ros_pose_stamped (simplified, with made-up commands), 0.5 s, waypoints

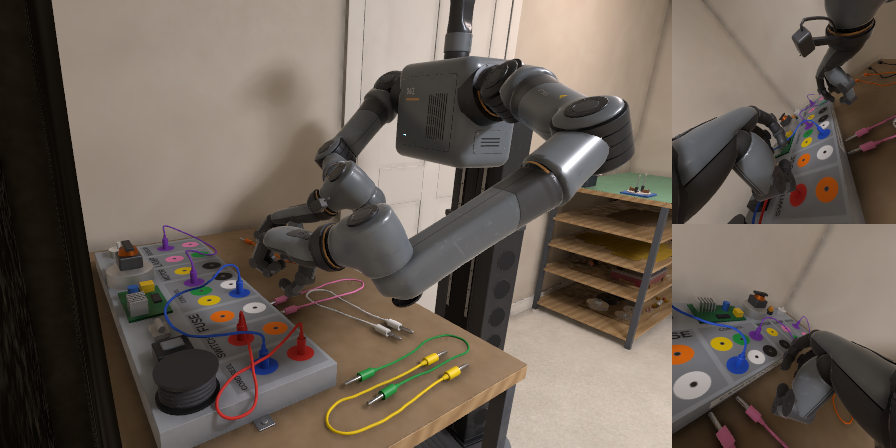R 539 92 100, 25 -6 -97, 58 -79 19, 9, tips 18 28 108, 26 64 109, 6 44 75, -13 40 67. L 597 280 137, 26 -43 -87, -44 75 -50, 9, tips 17 -28 107, 26 -64 109, 6 -44 75, -13 -40 67. Base. Camera 762 864 408, -40 -87 -28, -91 41 4
right_pose: {position: {x: 0.5387, y: 0.0917, z: 0.1001}, orientation: {x: 0.941, y: 0.314, z: 0.108, w: 0.067}}
right_gripper: {position: 0.0092}
right_thumb: {thumb_x: 0.0177, thumb_y: 0.0285, thumb_z: 0.1077}
right_index: {index_x: 0.0256, index_y: 0.0645, index_z: 0.1088}
right_middle: {middle_x: 0.0056, middle_y: 0.0438, middle_z: 0.0749}
right_ring: {ring_x: -0.0131, ring_y: 0.0404, ring_z: 0.0669}
left_pose: {position: {x: 0.5971, y: 0.2801, z: 0.1366}, orientation: {x: -0.253, y: 0.932, z: -0.249, w: 0.072}}
left_gripper: {position: 0.0094}
left_thumb: {thumb_x: 0.0174, thumb_y: -0.0282, thumb_z: 0.1070}
left_index: {index_x: 0.0255, index_y: -0.0643, index_z: 0.1089}
left_middle: {middle_x: 0.0056, middle_y: -0.0440, middle_z: 0.0751}
left_ring: {ring_x: -0.0131, ring_y: -0.0401, ring_z: 0.0666}
base: {forward: 0.0000, left: 0.0000, turn_left: 0.000}

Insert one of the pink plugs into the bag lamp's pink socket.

right_pose: {position: {x: 0.5189, y: 0.1036, z: 0.0582}, orientation: {x: 0.980, y: 0.059, z: 0.186, w: -0.036}}
right_gripper: {position: 0.0093}
right_thumb: {thumb_x: 0.0176, thumb_y: 0.0286, thumb_z: 0.1077}
right_index: {index_x: 0.0259, index_y: 0.0646, index_z: 0.1090}
right_middle: {middle_x: 0.0056, middle_y: 0.0438, middle_z: 0.0748}
right_ring: {ring_x: -0.0132, ring_y: 0.0405, ring_z: 0.0671}
left_pose: {position: {x: 0.5971, y: 0.2799, z: 0.1364}, orientation: {x: -0.253, y: 0.932, z: -0.249, w: 0.072}}
left_gripper: {position: 0.0099}
left_thumb: {thumb_x: 0.0173, thumb_y: -0.0283, thumb_z: 0.1070}
left_index: {index_x: 0.0256, index_y: -0.0649, index_z: 0.1089}
left_middle: {middle_x: 0.0056, middle_y: -0.0440, middle_z: 0.0750}
left_ring: {ring_x: -0.0132, ring_y: -0.0401, ring_z: 0.0669}
